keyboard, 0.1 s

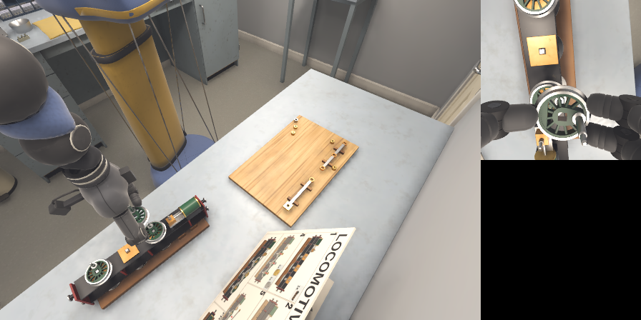R -247 489 224, 2 100 1, -53 0 85, 42, tips 0 -32 159, 15 32 160, -15 32 160. Camera 633, -3 79 61, 100 3 0

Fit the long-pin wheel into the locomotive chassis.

> a8 f8 s12 q2 x15
